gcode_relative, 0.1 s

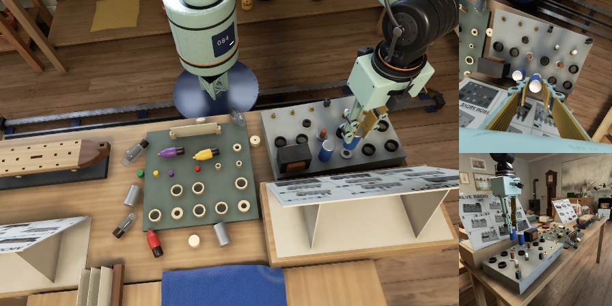R 842 -157 189, -1 -1 -100, 45 89 -1, 33. Base. Camera 963 -644 880, -39 27 -88, 68 73 -8

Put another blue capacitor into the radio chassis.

G91 G1 X0.0 Y1.7 Z-9.6 A0.0 B0.1 C0.4 S0.0
